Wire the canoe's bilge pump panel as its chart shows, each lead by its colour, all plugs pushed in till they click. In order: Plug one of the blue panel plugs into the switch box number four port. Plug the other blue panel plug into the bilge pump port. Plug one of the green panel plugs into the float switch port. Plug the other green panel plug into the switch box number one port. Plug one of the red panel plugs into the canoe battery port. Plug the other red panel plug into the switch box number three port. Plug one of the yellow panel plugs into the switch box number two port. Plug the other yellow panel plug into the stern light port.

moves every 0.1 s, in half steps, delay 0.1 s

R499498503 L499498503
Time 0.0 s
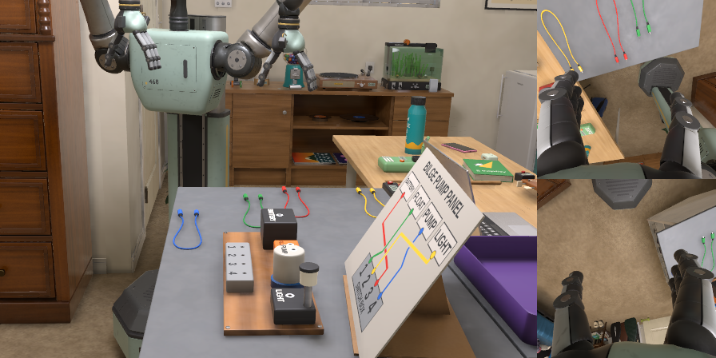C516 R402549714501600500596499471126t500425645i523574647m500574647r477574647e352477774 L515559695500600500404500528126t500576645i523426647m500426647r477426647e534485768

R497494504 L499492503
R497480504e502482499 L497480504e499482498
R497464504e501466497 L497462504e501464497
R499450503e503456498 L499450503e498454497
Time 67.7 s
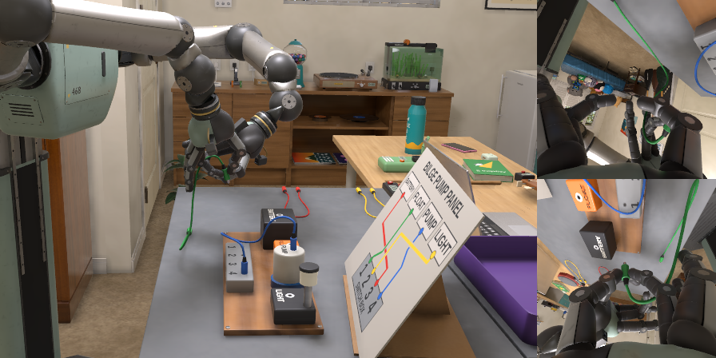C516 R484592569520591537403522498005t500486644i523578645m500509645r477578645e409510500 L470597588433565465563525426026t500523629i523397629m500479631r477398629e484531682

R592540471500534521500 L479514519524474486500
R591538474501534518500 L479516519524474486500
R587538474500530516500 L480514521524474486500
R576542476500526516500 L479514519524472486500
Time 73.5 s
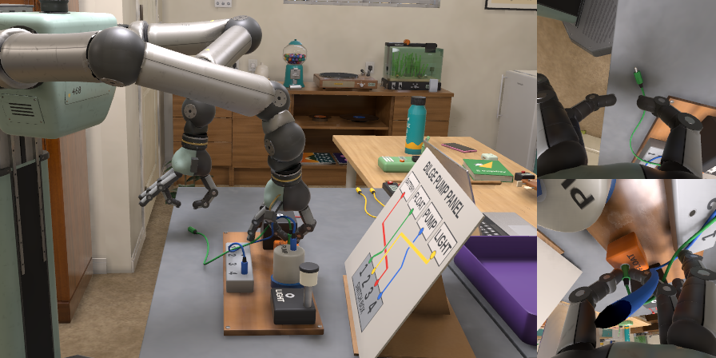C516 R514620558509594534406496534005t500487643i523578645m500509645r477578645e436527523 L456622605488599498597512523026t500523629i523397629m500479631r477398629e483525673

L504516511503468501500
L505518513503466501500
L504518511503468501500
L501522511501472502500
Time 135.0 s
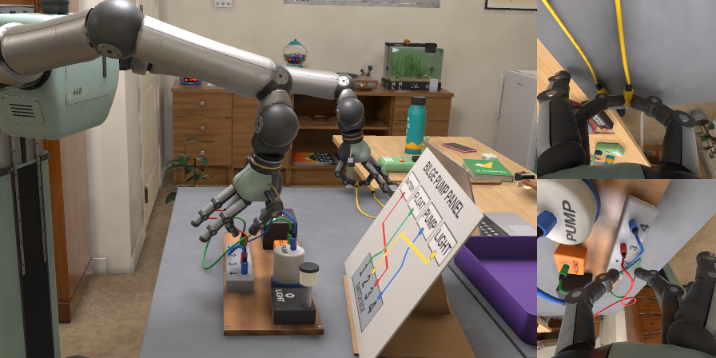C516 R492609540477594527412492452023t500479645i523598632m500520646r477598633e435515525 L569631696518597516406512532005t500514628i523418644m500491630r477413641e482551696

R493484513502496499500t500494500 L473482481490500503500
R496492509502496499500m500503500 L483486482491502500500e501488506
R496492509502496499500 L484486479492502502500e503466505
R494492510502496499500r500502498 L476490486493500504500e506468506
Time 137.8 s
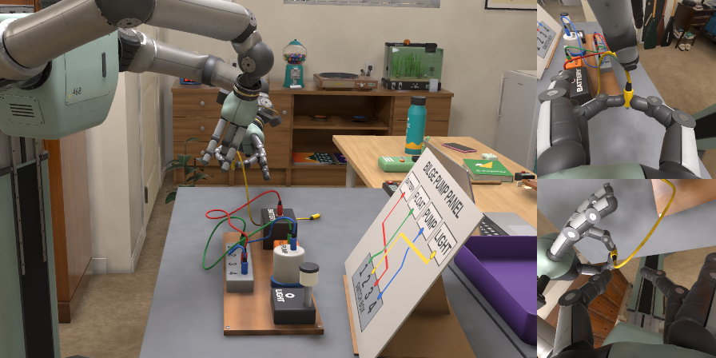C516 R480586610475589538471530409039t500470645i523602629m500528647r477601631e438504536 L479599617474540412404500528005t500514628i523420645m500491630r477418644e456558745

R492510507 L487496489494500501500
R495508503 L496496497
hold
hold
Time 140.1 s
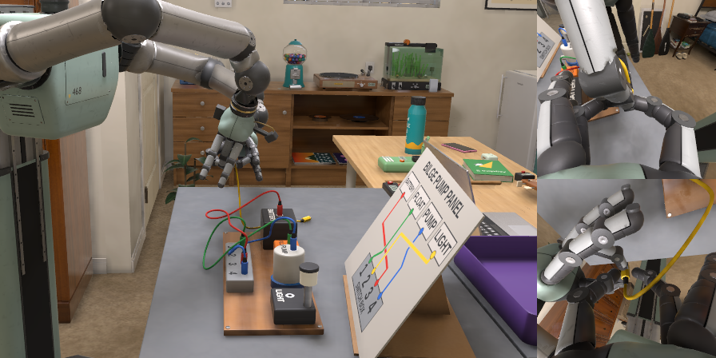C516 R478594613474588539471532410014t500483645i523602629m500514647r477600631e440510536 L477599614474536410404500528005t500514628i523420645m500491630r477418644e456559745

Rt500499500m500495500
Rt500501500m500499500
Rt500512495i500497502m500482491r500501499
Rt500525488i500494505m500466479r500498502
Rt500532481i500494505m500457467r500495504
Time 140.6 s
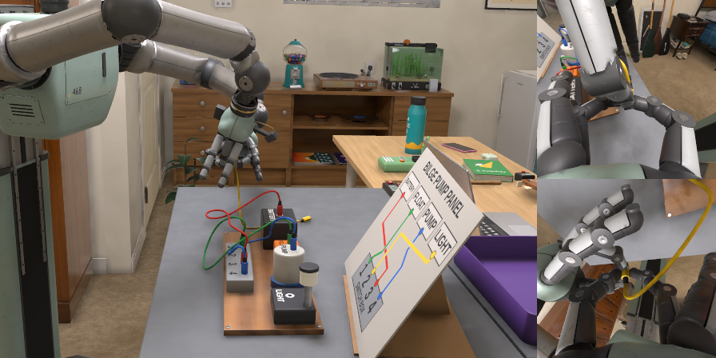C516 R478594613474588539471532410007t500485645i523600631m500510646r477599632e440510536 L477599614474536410404500528005t500514628i523420645m500491630r477418644e456559745

Ri500494505m500458468r500493505 L497498499
Ri500494505r500493505
Ri500493505r500493505
Ri500493504m500457468r500493504
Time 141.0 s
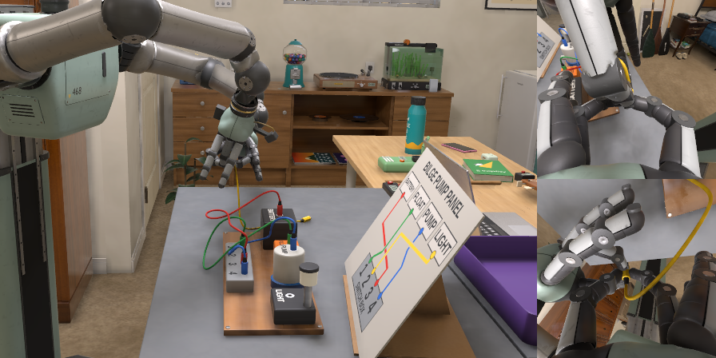C516 R478594613474588539471532410006t500487644i523594637m500510646r477592637e440510536 L477599614474536410404500528005t500514628i523420645m500491630r477418644e456559745

Ri500494504r500493504
Ri500493504r500495503
Ri500493504r500494503 Lt500487491m500522484
Ri500496502 Lt500495497m500508495
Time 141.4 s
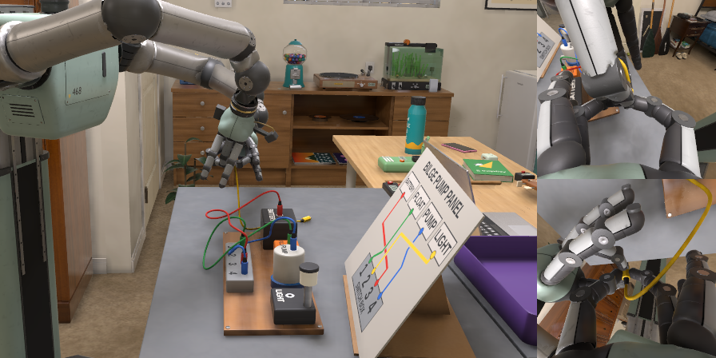C516 R478594613474588539471532410006t500487644i523585642m500510646r477585642e440510536 L477599614474536410404500528005t500514628i523420645m500491630r477418644e456559745

Ri500497501 Lt500501500m500501500
Ri500497501r500496501 Lm500499500
Lt500501500
Rt500529483i500497501r500498501 L498500501t500501500
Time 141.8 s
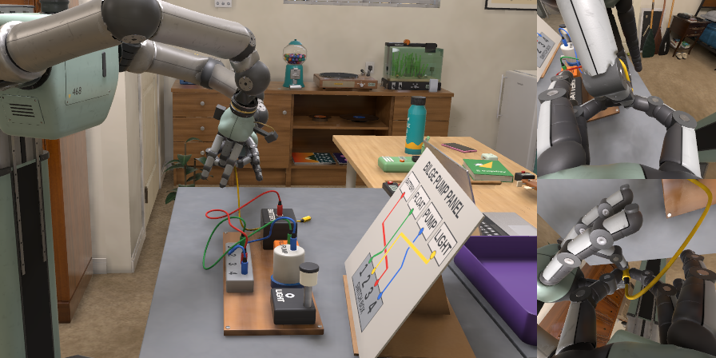C516 R478594613474588539471532410006t500487644i523580644m500510646r477579644e440510536 L477598615474536410404500528008t500515629i523420645m500489631r477418644e456559745

L499500507t500503499m500498499
L504500519t500507500i500493496m500492499r500493496
R497498499 L508502530502500499500t500509500i500487492m500489499r500489493
L516504537505502497500t500506500i500483489m500492500r500489493
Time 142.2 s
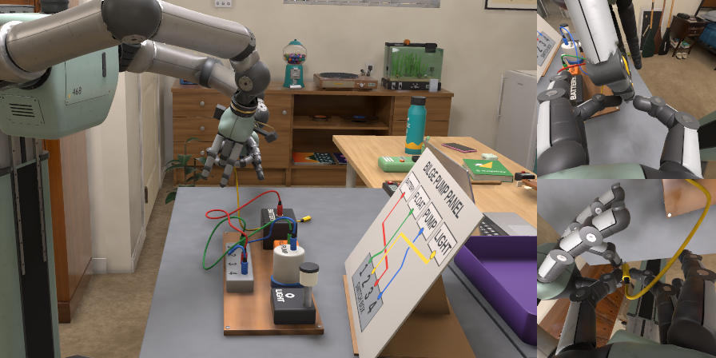C516 R478594613474588539471532410006t500487644i523578645m500510646r477578645e440510536 L479599619474536411404500528020t500521628i523414641m500483630r477412640e454558747

L525508536509504492500t500502500i500487491r500490493
L534512531516506488500i500490492r500492493
L541516523522508486500i500494495
L545518514527510483500t500500501r500496497
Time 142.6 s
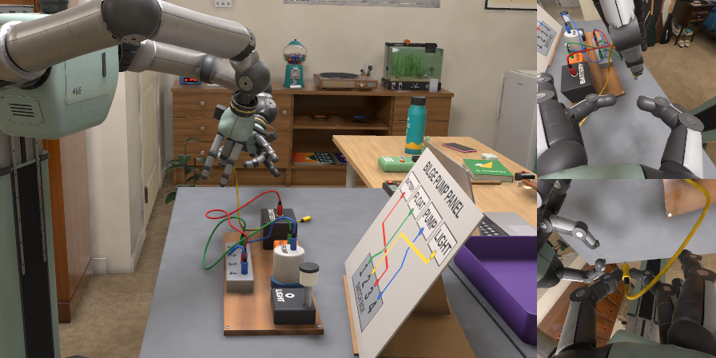C516 R478594613474588539471532410006t500487644i523578645m500510646r477578645e440510536 L485602625474546415405504532026t500523628i523401632m500479630r477403634e455555747

L545520507529510479500i500498498r500494495
L549520505531510478500
L549520505531510478500
L546520504531510478500e548470446
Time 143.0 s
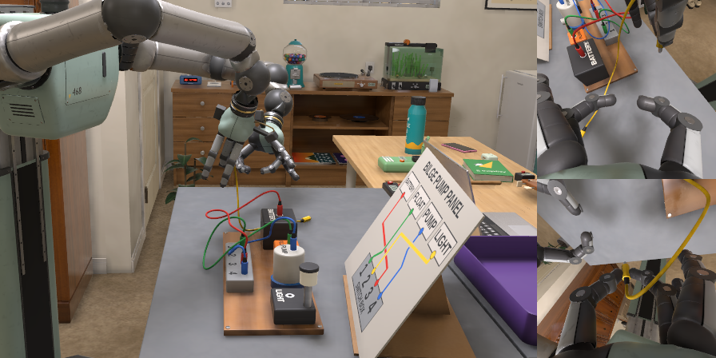C516 R478594613474588539471532410006t500487644i523578645m500510646r477578645e440510536 L497608628477568431410511541027t500523629i523398629m500479630r477398630e466550736

L546520504531512478500r500499499
L546520504531512478500
L546522504531510478500
L548522503531510478500
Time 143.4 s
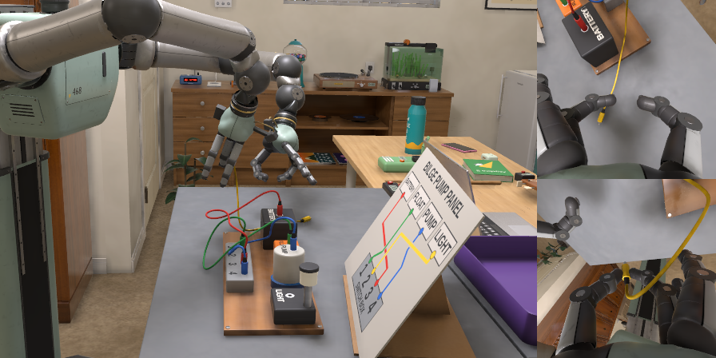C516 R478594613474588539471532410006t500487644i523578645m500510646r477578645e440509536 L507612629483583447415514551027t500523629i523398629m500479630r477398630e472546727

L546522504531510478500
L546522504531510478500e532460434
L546524504531510478500e531458432
L546524504531510478500e524468429
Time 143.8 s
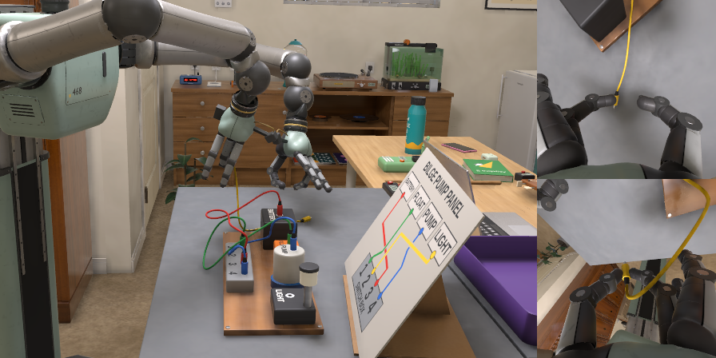C516 R478594613474588539471532410006t500487644i523578645m500510646r477578645e440510536 L518618631494595468422515560027t500523629i523398629m500479630r477399630e479540715

L541528504529510479500e519480432
L535530501522508483500e515480441
L526534501517506486500
L515536503513504490500
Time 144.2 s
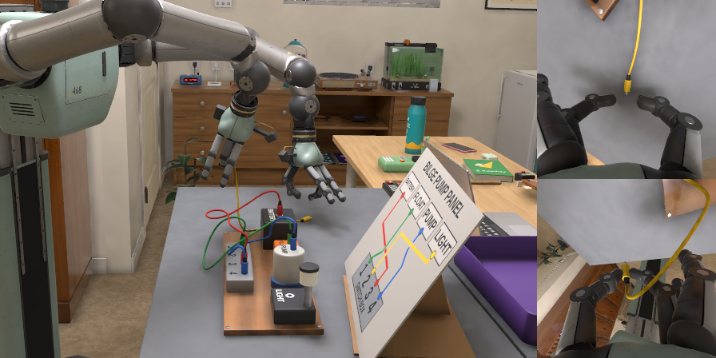C516 R478594613474588540471532410006t500487644i523578645m500510646r477578645e440509536 L527625632505599487428513568027t500523629i523398629m500479630r477399630e483534701

L505536502
L500528500
L498518501
hold
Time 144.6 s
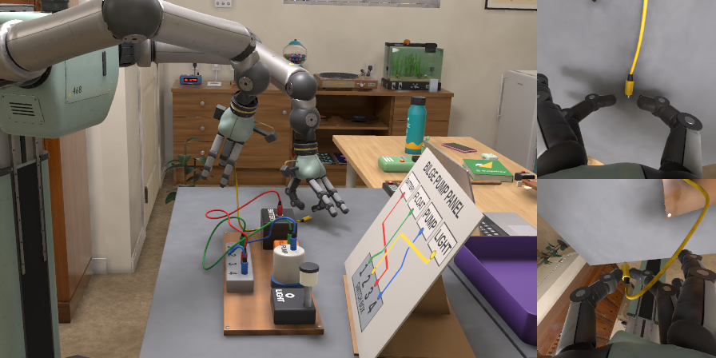C516 R478594613474588539471532410006t500487644i523578645m500510646r477578645e440509536 L529632633508599491429512570027t500523629i523398629m500479630r477399630e484537697

L497500499
L497498499502500499500
hold
hold
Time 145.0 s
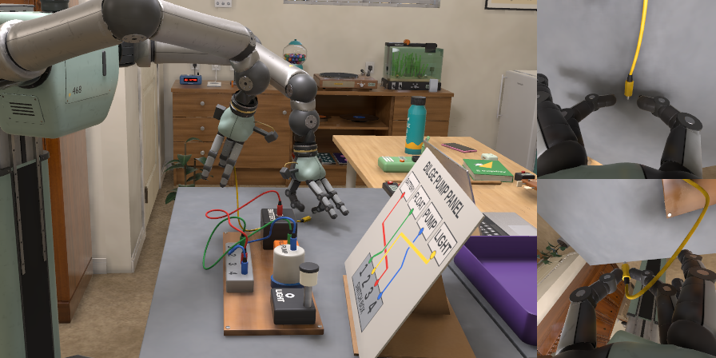C516 R478594613474588540471532410006t500487644i523578645m500510646r477578645e440509536 L529632633508599492430512570027t500523629i523398629m500479630r477399630e484537696

L497502499
L496506497
L496508497
L497508499499500498500
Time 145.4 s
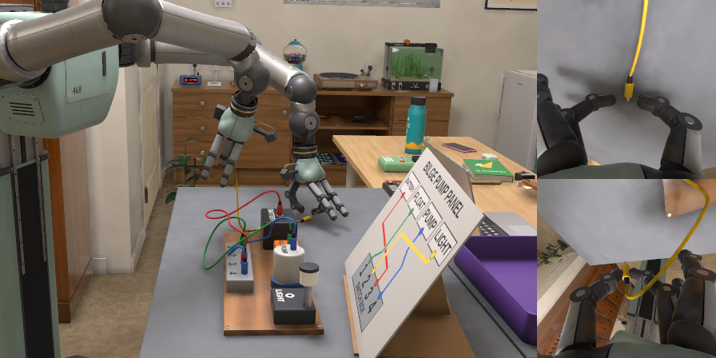C516 R478594613474588539471532410006t500487644i523578645m500510646r477578645e440509536 L529634633508599492430512570027t500523629i523398629m500479630r477399630e484537696

L497510499
L498510501
L498508501
L497508499
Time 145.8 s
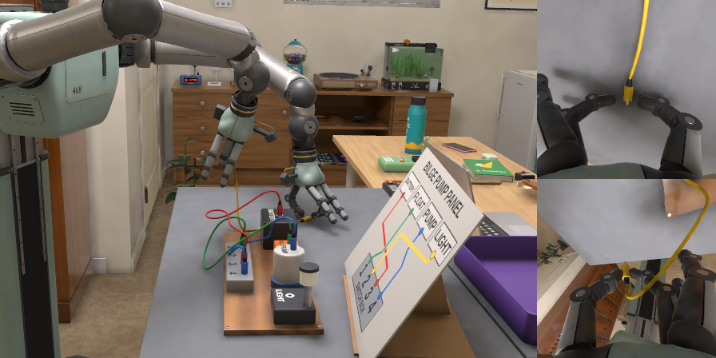C516 R478594613474588539471532410006t500487644i523578645m500510646r477578645e440509536 L529636633509599491430512570027t500523629i523398629m500479630r477399630e484539696

L497508499
L497510499
L497510499
L497498499
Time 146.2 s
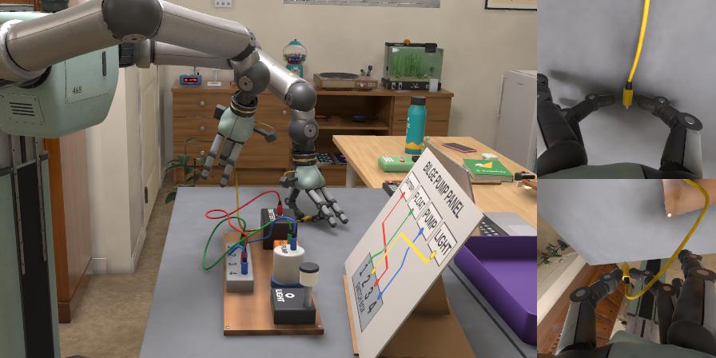C516 R478594613474588539471532410006t500487644i523578645m500510646r477578645e440509536 L529638633509599491430512570026t500523628i523398629m500479630r477399630e484540696

Lt500500501
hold
hold
hold
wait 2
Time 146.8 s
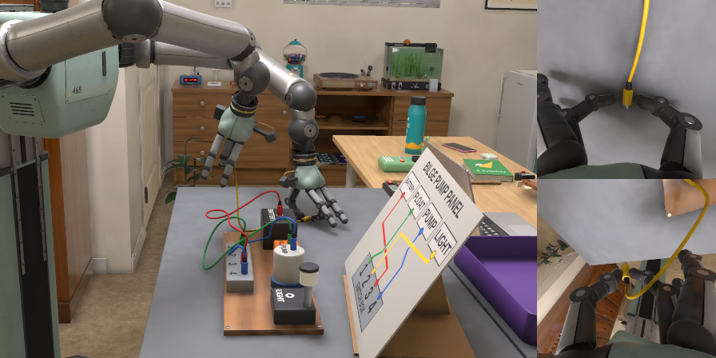C516 R478594613474588539471532410006t500487644i523578645m500510646r477578645e440509536 L529638633509599491430512570026t500523629i523398629m500479630r477399630e484540696

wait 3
L497498499t500498500m500501500
Lt500495500m500504500
hold
Lt500496500m500504500
Lt500497500m500504500
Lt500497500m500504500
Lt500497500m500504500
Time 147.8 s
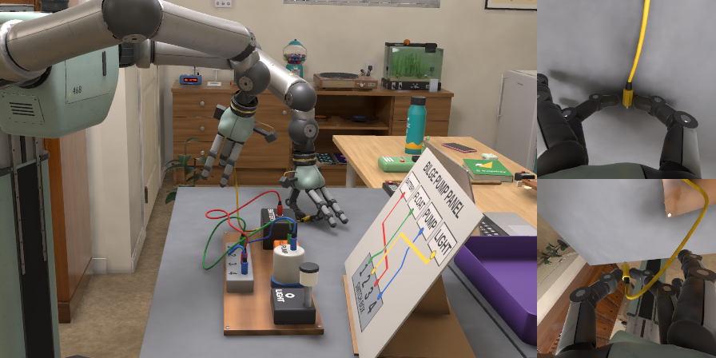C516 R478594613474588539471532410006t500487644i523578645m500510646r477578645e440509536 L529638633509599491430512570016t500518629i523398629m500484630r477399630e484540696

Lt500497500m500504501
R499496494500504500500 Lt500496500m500504501
R499494487498510501500 Lt500496500m500505500
R501490477497516504500 Lt500498498i500500501m500506497r500499499
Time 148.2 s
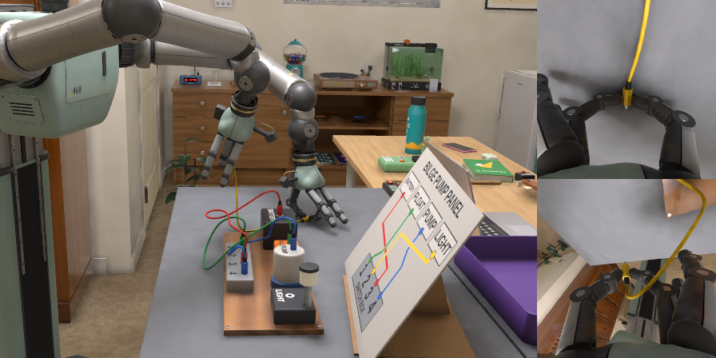C516 R478594612475588540470532410006t500487644i523578645m500510646r477578645e439509535 L529638633509599491430512570009t500515629i523398629m500488631r477399630e484540696

R502486467498522505500 Lt500491493i500503503m500516488r500502501
R505484456497530506500 Lt500485488i500506505m500525480r500504504
R505484451497534506500 Lt500483487i500506505m500526478r500506505
R507484450497536506500 L497494499t500482488i500506505m500528478r500506504
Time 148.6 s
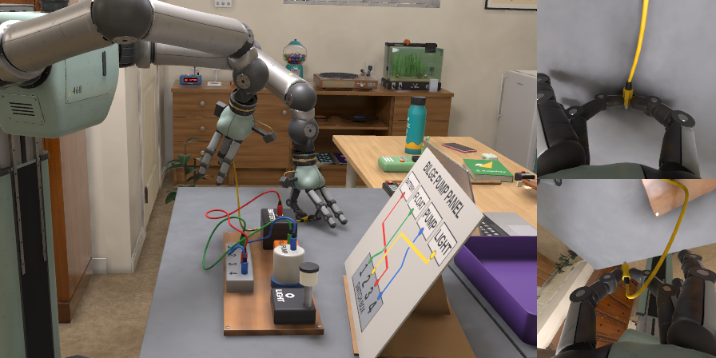C516 R480591604479588542452528417006t500487644i523578645m500510646r477578645e435510526 L529638633509599491430512570006t500513628i523402633m500490630r477403634e484540696

R507486450495536507500 L497490499i500506505r500506504
R506488449495536507500 L497480499i500507505r500505504
R507490450495534507500 L495468498498500501500i500507505r500507504
R507494450495534507500 L486456496496504505500
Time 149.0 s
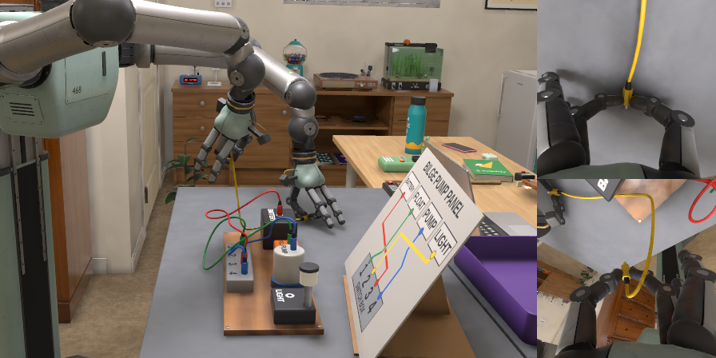C516 R482589593486589544430523433006t500487644i523578645m500510646r477578645e429511518 L529635632509599491430513570005t500513628i523409638m500490630r477410639e484538697

R507498450494536506500 L476450495493508508500i500505503
R507502450496536505500m500457467 L465448490487512514500i500502501m500528477r500505502
R507504450497536506500 L455448486483516519500i500502501r500505503
R507510450495536507500 L450448485481520520500i500502501r500505503
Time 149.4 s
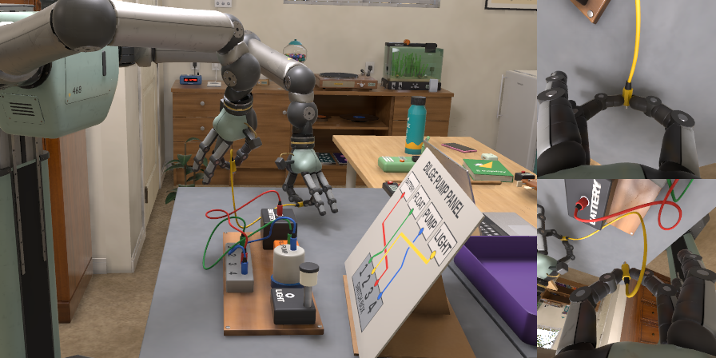C516 R484589582494589544413517453006t500487644i523578645m500510646r477578645e423513511 L523625630500599484434512574005t500513628i523414641m500490630r477417643e483535702

R506514453495536507500 L446452482480522522500
R507518450495536507500 L445454480479522523500i500503501r500501500
R507520450497536506500 L445454480477520524500e495482507
R507524450496536505500 L444452481477520524500i500503501r500500499e498476508
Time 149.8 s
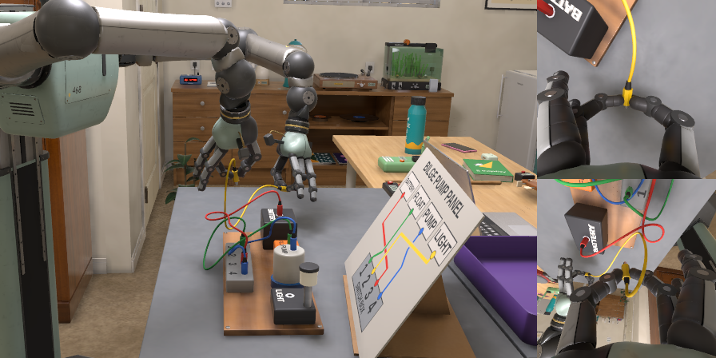C516 R485592573500591542404511475006t500487644i523578645m500510646r477578645e420515507 L513616627483595472443514581005t500513628i523416643m500490630r477421645e482534706

R508528452494536506500 L444452481479522523500i500504502r500501500e500486500
R508530452495536507500 L444456481479522523500e501494497
R508534452495536507500e489518488 L444456481479522523500
R508534452497536506500 L445454480479520523500
